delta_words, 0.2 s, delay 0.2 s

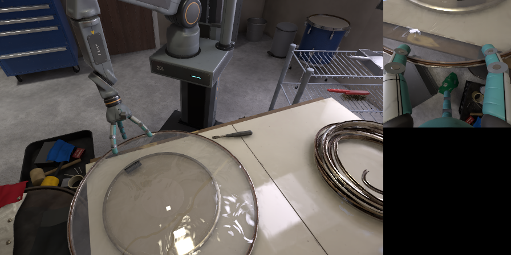R -238 657 583, 30 86 -41, -95 26 -15, 142, tips 0 -83 146, 71 39 147, -71 41 147. Camera 655, 1 71 71, 100 -1 0

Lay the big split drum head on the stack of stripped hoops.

R left 54 down 10 away 16 tipaway 1 ccw 4 close 9t500511504i496511498
